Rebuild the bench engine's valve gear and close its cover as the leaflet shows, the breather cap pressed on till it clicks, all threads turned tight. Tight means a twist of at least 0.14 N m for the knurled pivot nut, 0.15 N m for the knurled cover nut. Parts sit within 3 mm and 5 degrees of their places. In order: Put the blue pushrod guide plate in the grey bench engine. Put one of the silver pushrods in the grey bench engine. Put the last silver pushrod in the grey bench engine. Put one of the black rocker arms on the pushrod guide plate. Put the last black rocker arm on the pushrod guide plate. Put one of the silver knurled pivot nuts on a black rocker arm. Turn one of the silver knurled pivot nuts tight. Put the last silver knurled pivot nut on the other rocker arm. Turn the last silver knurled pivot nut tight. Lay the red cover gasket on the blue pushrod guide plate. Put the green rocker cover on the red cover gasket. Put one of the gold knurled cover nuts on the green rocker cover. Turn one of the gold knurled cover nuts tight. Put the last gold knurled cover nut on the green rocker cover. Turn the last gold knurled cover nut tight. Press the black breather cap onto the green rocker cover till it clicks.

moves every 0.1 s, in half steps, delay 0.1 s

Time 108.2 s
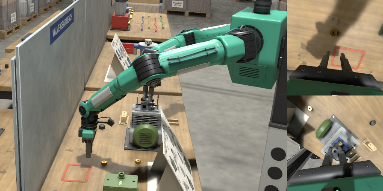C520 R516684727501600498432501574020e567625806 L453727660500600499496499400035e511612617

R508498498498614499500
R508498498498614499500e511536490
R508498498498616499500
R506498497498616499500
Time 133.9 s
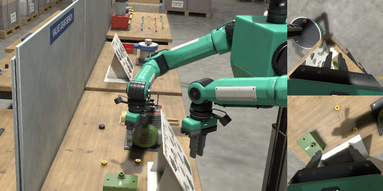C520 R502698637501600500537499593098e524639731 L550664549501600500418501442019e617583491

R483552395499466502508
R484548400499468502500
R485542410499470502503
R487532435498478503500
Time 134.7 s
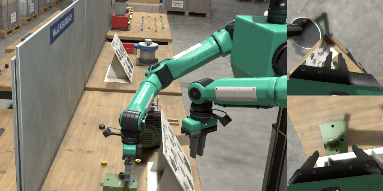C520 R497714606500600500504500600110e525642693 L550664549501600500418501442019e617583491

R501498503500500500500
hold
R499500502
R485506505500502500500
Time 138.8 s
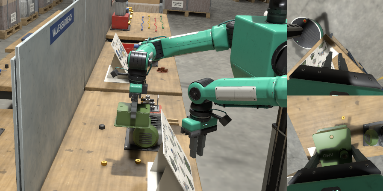C520 R500664644498600500505500600094e518621735 L550664549501600500418501442019e617583491

R526442603e525450596
R530482619501498498500
R532508628
R532522628
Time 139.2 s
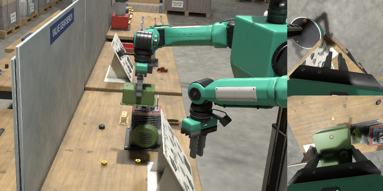C520 R505651666498600501504499600094e524611756 L550664549501600500418501442019e617583491

R531526625502500501500
R531526622
R532524616
R526520594
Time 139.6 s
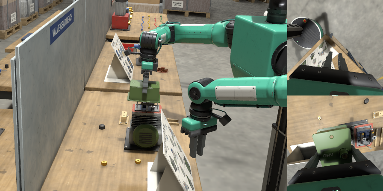C520 R511657693497600501503499600094e542611781 L550664549501600500418501442019e617583491

R519512567
R511504537
R505500512
hold
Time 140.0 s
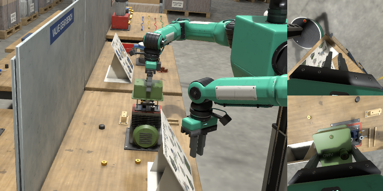C520 R515661709497600501503499600094e555608792 L550664549501600500418501442019e617583491

hold
hold
R503494502
R502494504
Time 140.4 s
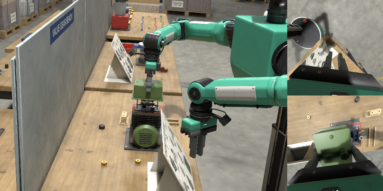C520 R515661709498600502503498600094e556608793 L550664549501600500418501442019e617583491

R503498518
R505502540
R508504562
R509504575498500499500
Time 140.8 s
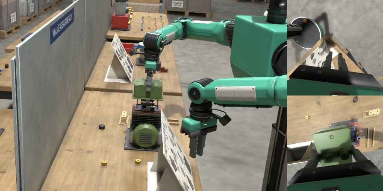C520 R515662713498600502503498600094e560607795 L550664549501600500418501442019e617583491

R510506582
R507508578
R508520558
R506534534
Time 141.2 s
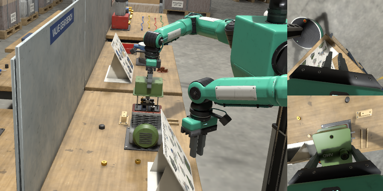C520 R517664730498600501503500600094e574601803 L550664549501600500418501442019e617583491

R503544515
R502548504
R504550498
R504546498
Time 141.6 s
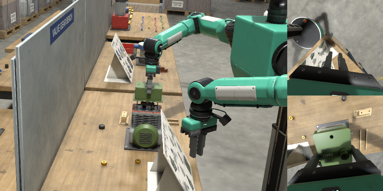C520 R517674735498600501503499600094e577601804 L550664549501600500418501442019e617583491

R504534500
R504520500
R504514498
R504514498
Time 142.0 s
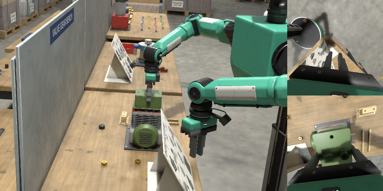C520 R517683735498600501504499600094e576603804 L550664549501600500418501442019e617583491

R504520498
R503524499
R503526499
hold
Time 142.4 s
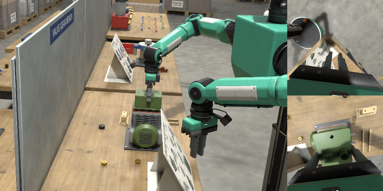C520 R517683735498600501504500600094e575603804 L550664549501600500418501442019e617583491

hold
R503516499
R503508499
R504500498
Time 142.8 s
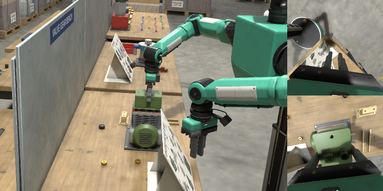C520 R517683735498600501504499600094e575603804 L550664549501600500418501442019e617583491

R504492498
hold
R503492499
hold
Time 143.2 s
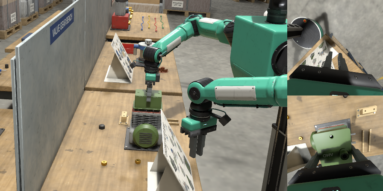C520 R517683735498600501504499600094e576603804 L550664549501600500418501442019e617583491

hold
hold
hold
R502496497
hold
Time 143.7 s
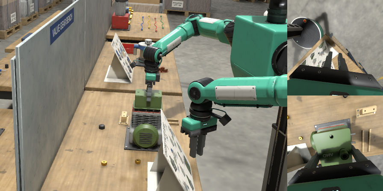C520 R517683735498600501504499600094e576603804 L550664549501600500418501442019e617583491

R503496499500498500500
R503496499
hold
hold
R499496497499500502500
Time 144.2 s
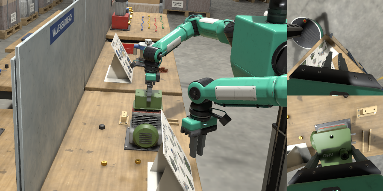C520 R517683734498600501503499600094e575603804 L550664549501600500418501442019e617583491

R498498496
R499502497
R501506498
R503508499
